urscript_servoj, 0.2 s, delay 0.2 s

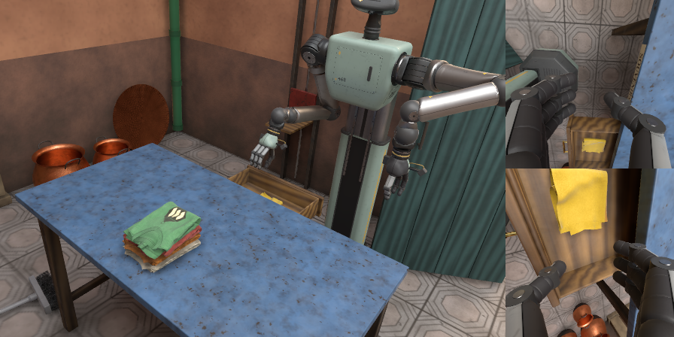R joints -30 -9 12 134 -15 -78 3, 369 -265 840, 41 -3 -91, 91 -5 41, 63, tips 0 -41 145, 23 39 147, 0 39 147, -23 39 147. L joints 113 66 -128 129 -72 -3 -31, 380 329 963, -1 1 -100, 100 -2 -1, 36, tips 0 28 145, 23 -26 146, 0 -26 147, -23 -26 146. Torso joints 805. Base. Camera 1685 686 1716, -70 -53 -48, -63 77 6
servoj([-0.5280, -0.1597, 0.2076, 2.3305, -0.2547, -1.3542, 0.0475]) # right
rq_move(128) # right
set_thumb([0.000, -0.041, 0.145]) # right
set_index([0.023, 0.039, 0.147]) # right
set_middle([0.000, 0.039, 0.147]) # right
set_ring([-0.023, 0.039, 0.147]) # right
servoj([1.9735, 1.1543, -2.2358, 2.2581, -1.2548, -0.0544, -0.5475]) # left
rq_move(182) # left
set_thumb([0.000, 0.028, 0.145]) # left
set_index([0.023, -0.026, 0.146]) # left
set_middle([0.000, -0.026, 0.147]) # left
set_ring([-0.023, -0.026, 0.146]) # left
set_torso([0.805])
set_base([0.000, 0.000, 0.0000])

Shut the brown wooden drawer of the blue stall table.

servoj([-0.7425, 0.0503, 0.0400, 2.3887, -0.0739, -1.1057, 0.1364]) # right
rq_move(176) # right
set_thumb([0.000, -0.025, 0.143]) # right
set_index([0.023, 0.027, 0.146]) # right
set_middle([0.000, 0.028, 0.146]) # right
set_ring([-0.023, 0.028, 0.146]) # right
servoj([1.9729, 1.1545, -2.2361, 2.2562, -1.2539, -0.0543, -0.5496]) # left
set_index([0.023, -0.026, 0.147]) # left
set_base([0.000, 0.000, 0.0002])
